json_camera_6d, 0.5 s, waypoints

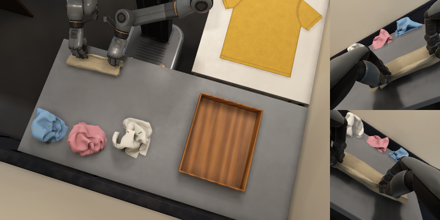R -394 -271 1207, 8 51 86, -22 85 -48, 0, tips 16 39 124, 24 51 125, 6 50 124, -13 48 121. L -260 -239 1201, -25 44 86, 18 -85 49, 0, tips 16 -38 125, 24 -51 125, 6 -51 124, -13 -48 121. Base. Camera 1165, 0 -20 -98
{"right": {"position": [-0.394, -0.271, 1.207], "rotation": [0.971, 0.152, -0.183, -0.224, 0.848, -0.480], "gripper": 0.000, "thumb": [0.016, 0.039, 0.124], "index": [0.024, 0.051, 0.125], "middle": [0.006, 0.050, 0.124], "ring": [-0.013, 0.048, 0.121]}, "left": {"position": [-0.260, -0.239, 1.201], "rotation": [-0.951, -0.275, -0.138, 0.176, -0.854, 0.490], "gripper": 0.000, "thumb": [0.016, -0.038, 0.125], "index": [0.024, -0.051, 0.125], "middle": [0.006, -0.051, 0.124], "ring": [-0.013, -0.048, 0.121]}, "base": [0.000, 0.000, 0.000]}

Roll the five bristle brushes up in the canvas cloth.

{"right": {"position": [-0.393, -0.277, 1.206], "rotation": [0.969, 0.157, -0.191, -0.228, 0.869, -0.440], "gripper": 0.040, "thumb": [0.017, 0.017, 0.124], "index": [0.026, 0.075, 0.125], "middle": [0.006, 0.074, 0.124], "ring": [-0.015, 0.071, 0.121]}, "left": {"position": [-0.259, -0.244, 1.200], "rotation": [-0.954, -0.267, -0.139, 0.179, -0.875, 0.451], "gripper": 0.040, "thumb": [0.017, -0.017, 0.123], "index": [0.026, -0.076, 0.125], "middle": [0.006, -0.074, 0.125], "ring": [-0.015, -0.071, 0.121]}, "base": [0.000, 0.000, 0.000]}
